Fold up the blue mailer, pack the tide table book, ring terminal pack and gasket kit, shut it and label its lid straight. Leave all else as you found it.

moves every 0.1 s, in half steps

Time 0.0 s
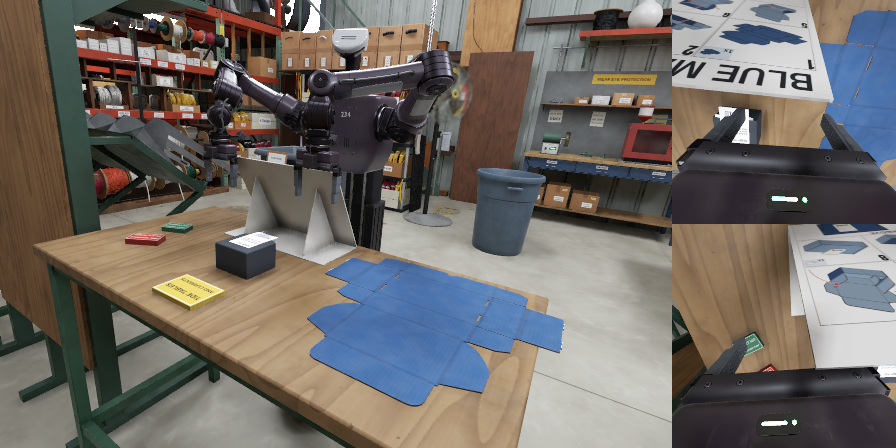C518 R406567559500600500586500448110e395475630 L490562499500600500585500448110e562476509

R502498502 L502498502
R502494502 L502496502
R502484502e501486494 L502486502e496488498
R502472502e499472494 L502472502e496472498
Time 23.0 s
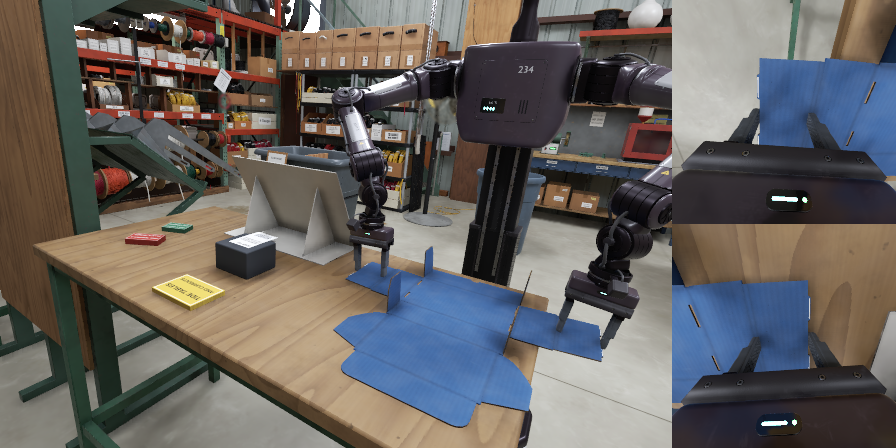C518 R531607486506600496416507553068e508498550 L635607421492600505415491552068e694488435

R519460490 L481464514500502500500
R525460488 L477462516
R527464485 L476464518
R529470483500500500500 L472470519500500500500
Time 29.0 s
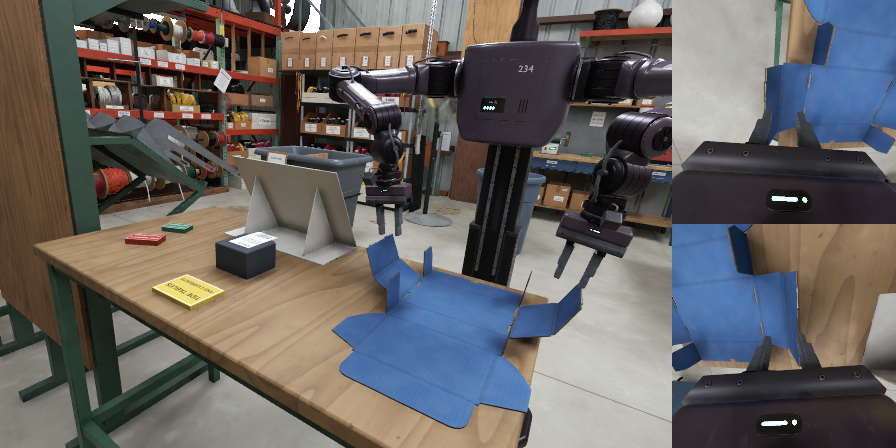C518 R541577483512599490416515552032e504483554 L622576422488599508416486553032e695476434

R571488546484502522500 L409492446499500488500
R585500550478504524500 L399508447499500490500
R587504550476504522500e510522473 L402518457497500488500
R587514548478502522500 L415546476495500486500
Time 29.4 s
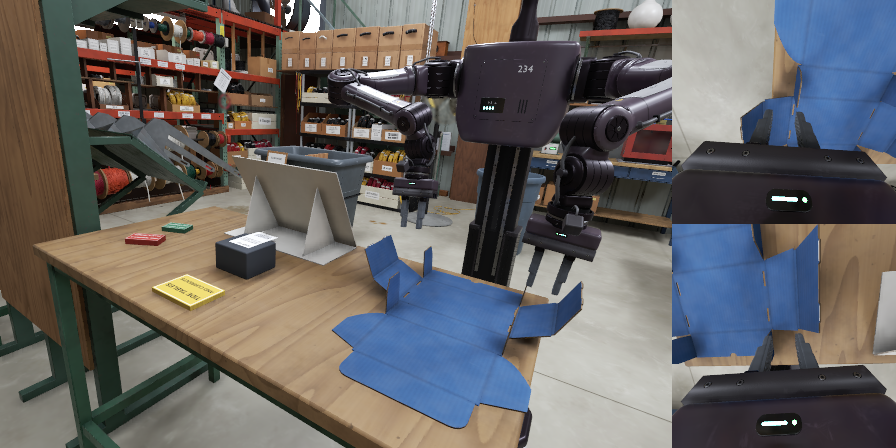C518 R558576494495597475415509553032e505486553 L600578410497600507415493553032e666478431

R582528541482502522500 L433568492493500487500
R573546527486502521500 L462552500
R558556515492502519500e566566393
R541542508495500513500e553536425 L506502499
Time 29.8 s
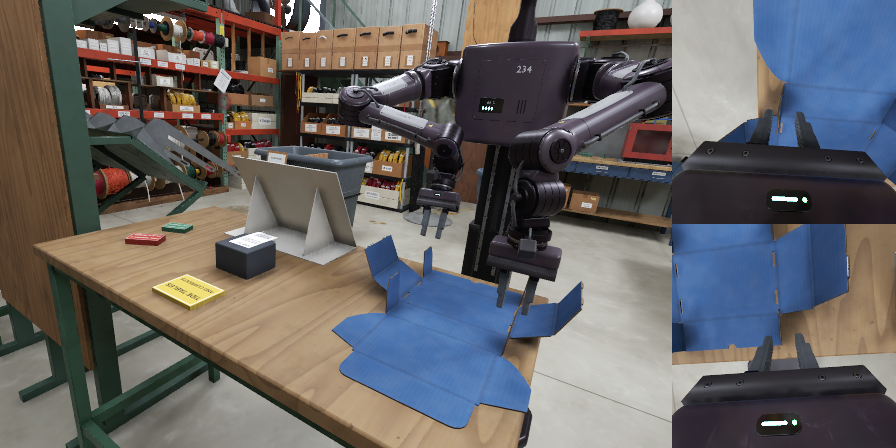C518 R573585500481592465415502553032e516499532 L590587409503600505415500553032e648484436

R522520504e531510461
R508506503e511498485
hold
R498498504500500500500
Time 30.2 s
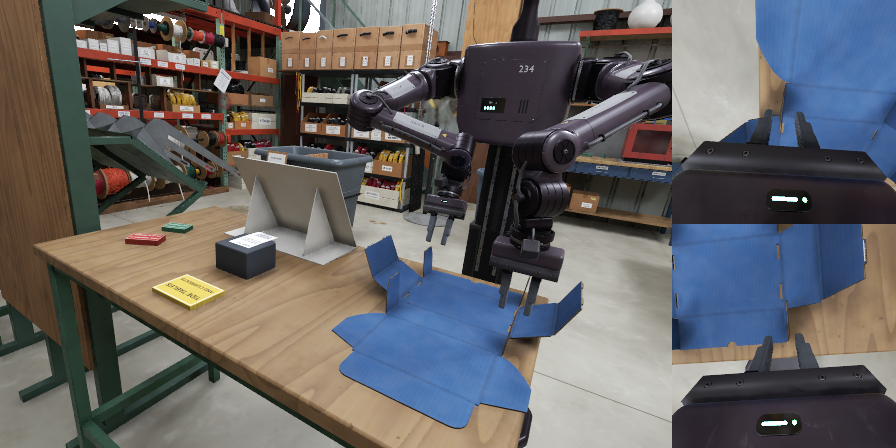C518 R576588500478591464415500553032e520501526 L591587409503600504415500553032e649484436

hold
hold
hold
L504498502
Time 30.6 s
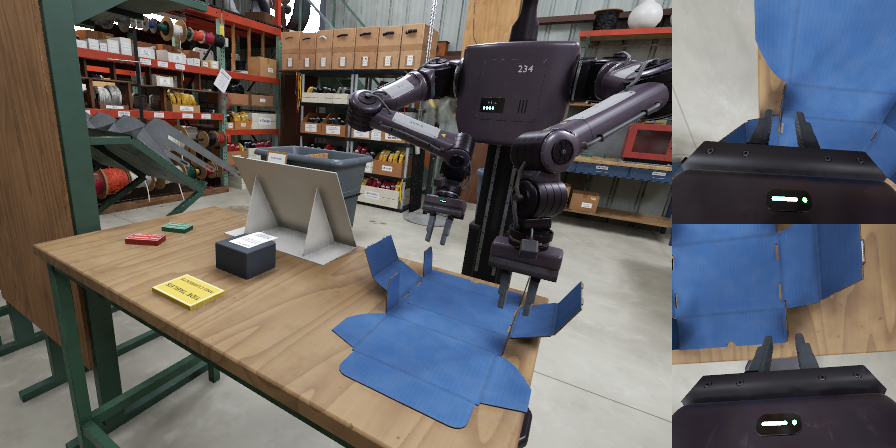C518 R575588501478591464415500553032e520501526 L591588409503600504415500553032e649484436

L504498502
hold
hold
R499518494 L502520502
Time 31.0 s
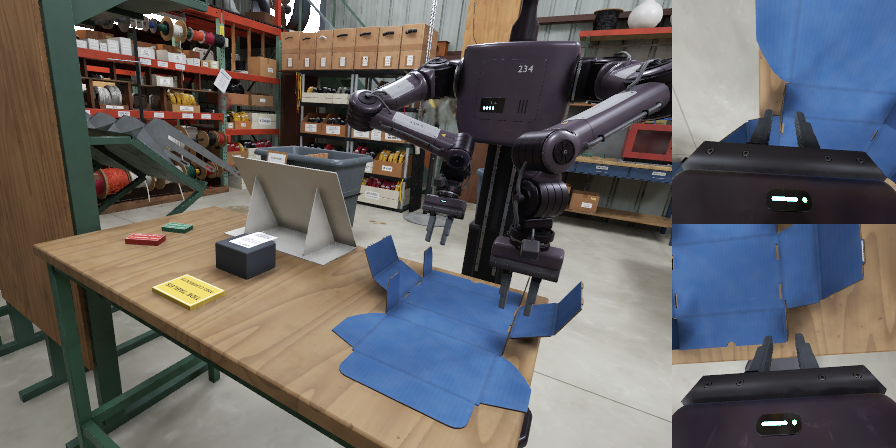C518 R575588501478591464415500553032e520501526 L591588409503600504415500553032e649484436

R495536484 L502540502
R490542481 L502548504
R490540483 L500544502
R495524490 L502526502
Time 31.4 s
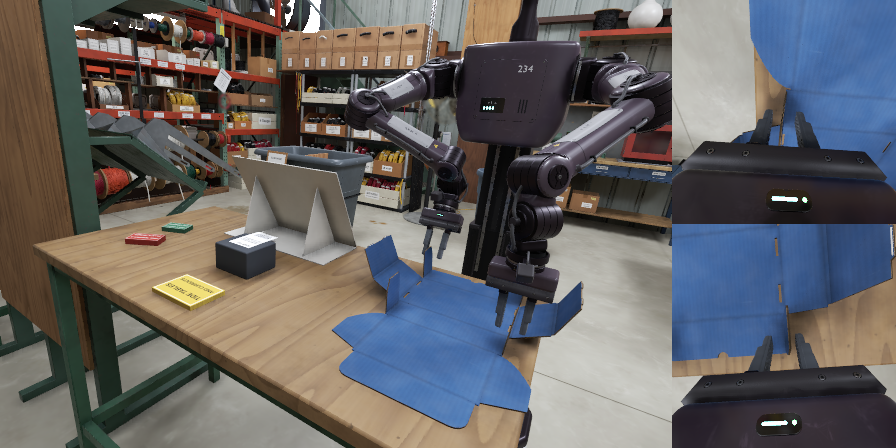C518 R573598496478591464415500553032e519501528 L591598409503600505415500553032e646490438

hold
R502496502
R502496502500500500468 L502496504500500500468
hold
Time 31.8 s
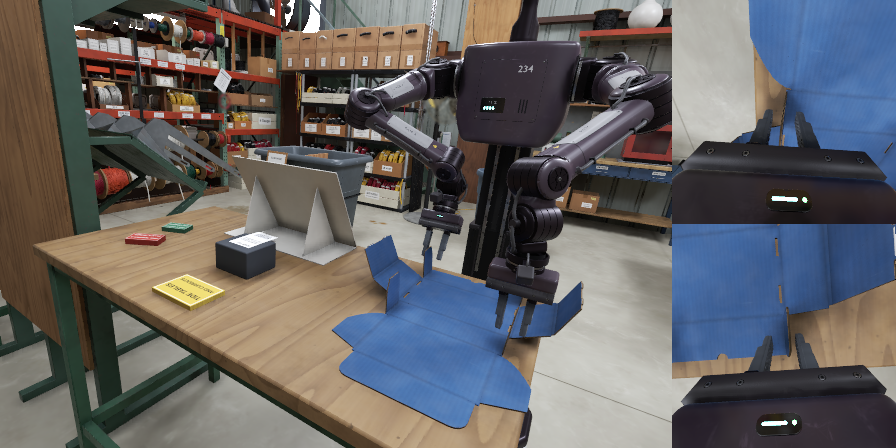C518 R573598496478591464415500553032e519500528 L591598409503600505415500553032e645491438

hold
L502500502
hold
hold
